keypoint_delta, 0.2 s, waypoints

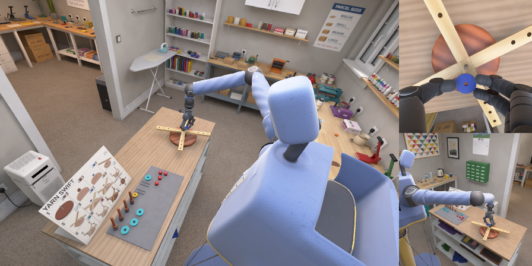R 19 964 1173, 1 100 0, 55 -1 84, 33, tips 0 -28 158, 15 27 159, -15 26 159. Base. Camera 1093, 8 65 76, 99 -13 0

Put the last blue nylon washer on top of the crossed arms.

R499502501499499505494500498t500501500i500499500m500499500
